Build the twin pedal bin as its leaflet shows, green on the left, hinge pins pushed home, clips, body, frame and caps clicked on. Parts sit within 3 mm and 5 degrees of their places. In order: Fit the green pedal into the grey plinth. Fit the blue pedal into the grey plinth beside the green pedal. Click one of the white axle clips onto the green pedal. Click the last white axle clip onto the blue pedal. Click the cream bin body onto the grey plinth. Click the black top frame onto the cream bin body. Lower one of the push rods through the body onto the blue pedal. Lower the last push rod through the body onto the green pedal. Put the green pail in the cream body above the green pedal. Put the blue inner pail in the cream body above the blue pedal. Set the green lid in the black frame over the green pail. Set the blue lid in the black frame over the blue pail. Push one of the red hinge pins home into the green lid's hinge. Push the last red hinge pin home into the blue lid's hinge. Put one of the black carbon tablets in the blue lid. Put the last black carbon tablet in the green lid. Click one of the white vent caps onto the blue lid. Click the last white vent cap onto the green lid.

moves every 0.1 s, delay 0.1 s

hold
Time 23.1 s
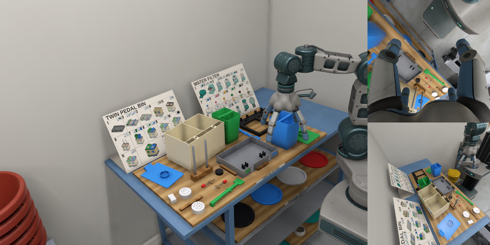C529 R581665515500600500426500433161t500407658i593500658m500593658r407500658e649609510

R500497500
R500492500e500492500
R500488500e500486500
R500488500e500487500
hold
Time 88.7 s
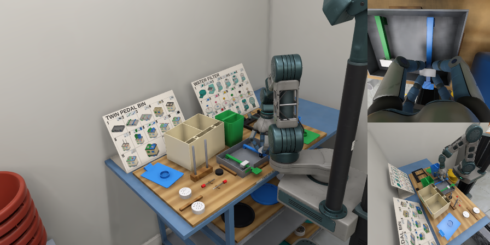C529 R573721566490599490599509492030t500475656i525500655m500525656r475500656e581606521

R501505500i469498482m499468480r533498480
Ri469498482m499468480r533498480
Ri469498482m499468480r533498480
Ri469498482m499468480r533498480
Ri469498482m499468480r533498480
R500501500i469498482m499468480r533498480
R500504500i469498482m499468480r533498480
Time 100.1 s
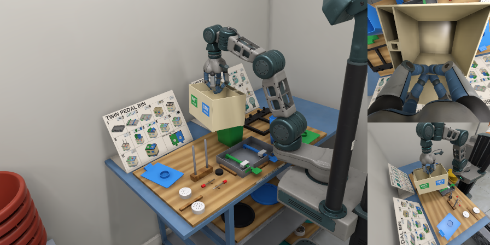C529 R526653593500600501402500521002t500489655i511500656m500510657r490500656e576608543

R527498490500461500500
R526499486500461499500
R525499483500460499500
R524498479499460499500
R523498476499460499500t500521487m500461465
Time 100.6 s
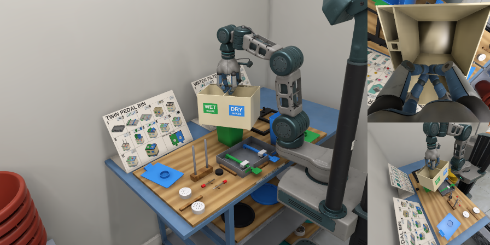C529 R540653586500600501412500452002t500489655i511500656m500510657r490500656e591605535

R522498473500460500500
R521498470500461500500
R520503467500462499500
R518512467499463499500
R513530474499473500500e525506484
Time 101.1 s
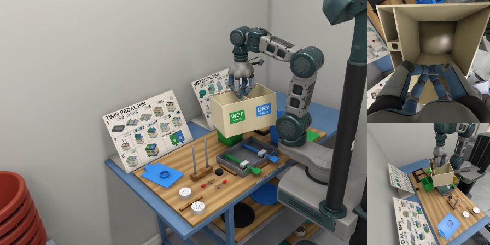C529 R551654571500600501465501406002t500489655i511500656m500510657r490500656e607606526

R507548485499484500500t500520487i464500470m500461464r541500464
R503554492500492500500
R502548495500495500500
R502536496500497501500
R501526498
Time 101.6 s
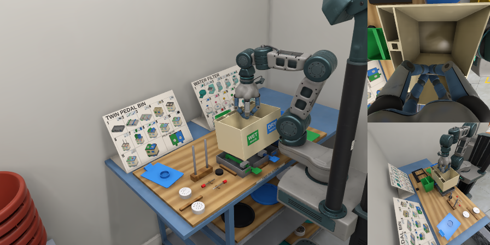C529 R554678565500600500489500401002t500489655i511500656m500510656r490500656e613608523

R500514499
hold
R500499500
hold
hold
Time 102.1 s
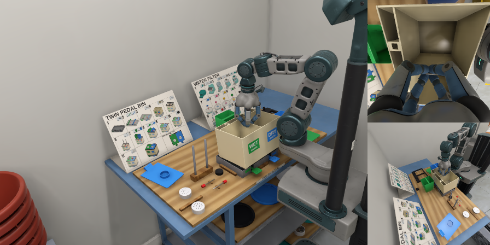C529 R554684564499600500489500401002t500489655i511500656m500510656r490500656e613608523

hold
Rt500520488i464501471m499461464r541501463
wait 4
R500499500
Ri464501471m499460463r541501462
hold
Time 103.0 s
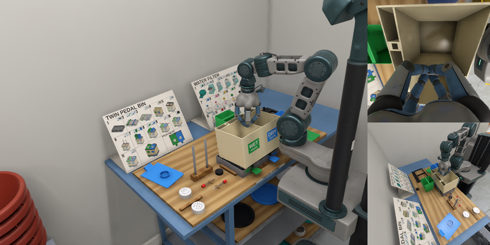C529 R554684564499600500489500401002t500489655i511500656m500510656r490500656e613608523

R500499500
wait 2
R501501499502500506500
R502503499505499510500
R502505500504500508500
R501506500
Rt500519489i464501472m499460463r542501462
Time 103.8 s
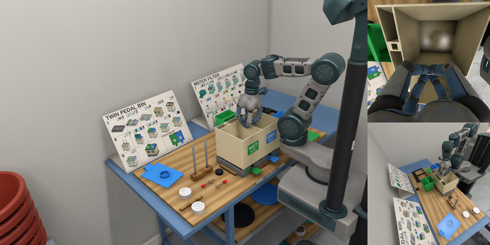C529 R554685564490599504490503401002t500489655i511500656m500510656r490500656e618610519

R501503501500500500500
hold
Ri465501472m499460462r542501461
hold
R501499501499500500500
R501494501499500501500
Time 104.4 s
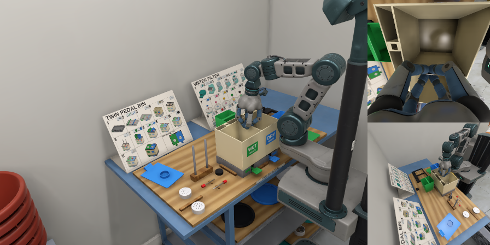C529 R554686564489599505490504401002t500489655i511500656m500510656r490500656e619610519

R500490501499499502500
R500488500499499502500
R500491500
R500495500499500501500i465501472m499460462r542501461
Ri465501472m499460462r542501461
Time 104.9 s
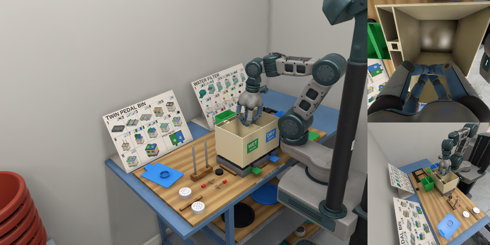C529 R554683564487599503490502400002t500489655i511500656m500510656r490500656e619610519

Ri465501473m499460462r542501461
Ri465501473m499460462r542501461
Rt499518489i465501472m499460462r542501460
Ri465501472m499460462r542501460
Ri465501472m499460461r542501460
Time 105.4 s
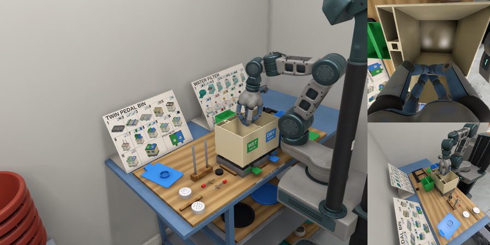C529 R554682564487599502490501400002t500489655i511500656m500510656r490500656e619610519

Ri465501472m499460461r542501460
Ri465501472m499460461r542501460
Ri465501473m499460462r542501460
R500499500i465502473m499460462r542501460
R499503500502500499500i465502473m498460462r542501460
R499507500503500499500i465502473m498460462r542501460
